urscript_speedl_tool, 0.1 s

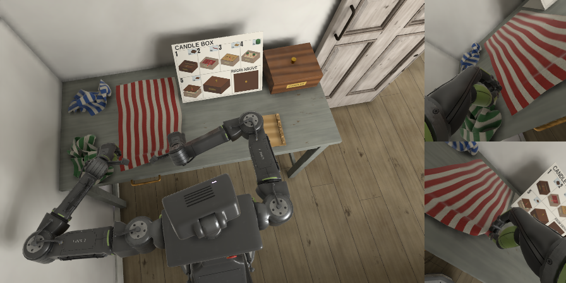R -186 1159 430, -1 100 4, -28 -5 96, 0, tips 18 42 123, 24 57 126, 9 55 125, -10 43 56, -22 42 51. L -448 1159 385, 0 100 4, 17 4 -98, 0, tips 17 -48 120, 25 -55 126, 5 -49 122, -10 -42 57, -22 -41 52. Base. Camera 2052, -2 93 36, 100 2 0

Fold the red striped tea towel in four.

speedl(in_tool([0.000, 0.000, 0.000, 0.00, 0.00, 0.00]), a=5) # right
rq_move(255) # right
set_thumb([0.000, 0.000, 0.000]) # right
set_index([0.000, 0.000, 0.000]) # right
set_middle([0.000, 0.000, 0.000]) # right
set_ring([0.000, 0.000, 0.000]) # right
set_little([0.000, 0.000, 0.000]) # right
speedl(in_tool([0.000, 0.000, 0.000, 0.00, 0.00, 0.00]), a=5) # left
rq_move(252) # left
set_thumb([-0.002, 0.019, 0.007]) # left
set_index([0.001, 0.019, 0.004]) # left
set_middle([0.000, 0.017, 0.003]) # left
set_ring([0.001, 0.008, 0.035]) # left
set_little([0.003, 0.007, 0.032]) # left
set_base([0.000, 0.000, 0.00])
